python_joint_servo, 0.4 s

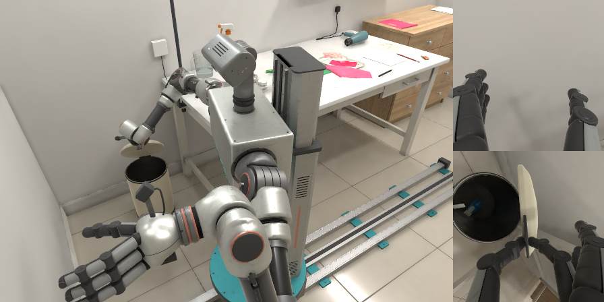R joints 66 74 -104 102 42 -86 133, 460 -679 564, -5 -67 -74, 5 -74 67, 0, tips 0 -13 145, 23 79 144, 0 5 146, -23 84 143. L joints 18 64 54 128 -112 85 -89, 438 503 1117, 99 8 -7, 6 -96 -27, 126, tips 0 76 145, 23 -74 147, 0 -74 147, -23 -74 147. Torso joints 445. Base. Camera 275 857 1535, -15 -80 -59, -97 22 -5
right.servo_j([1.155, 1.293, -1.818, 1.777, 0.730, -1.495, 2.325])
right.gripper.move(0.000)
right.move_thumb(0.000, -0.013, 0.145)
right.move_index(0.023, 0.079, 0.144)
right.move_middle(0.000, 0.005, 0.146)
right.move_ring(-0.023, 0.084, 0.143)
left.servo_j([0.318, 1.111, 0.934, 2.233, -1.958, 1.476, -1.554])
left.gripper.move(0.126)
left.move_thumb(0.000, 0.076, 0.145)
left.move_index(0.023, -0.074, 0.147)
left.move_middle(0.000, -0.074, 0.147)
left.move_ring(-0.023, -0.074, 0.147)
torso.move(0.445)
base.move(0.000, 0.000, 0.000)

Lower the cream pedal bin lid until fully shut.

right.servo_j([1.015, 1.050, -1.878, 1.681, 0.644, -1.647, 2.555])
right.move_thumb(0.000, -0.004, 0.141)
right.move_index(0.023, 0.078, 0.145)
right.move_middle(0.000, -0.007, 0.140)
right.move_ring(-0.023, 0.089, 0.140)
left.servo_j([0.318, 1.111, 0.935, 2.233, -1.957, 1.476, -1.554])
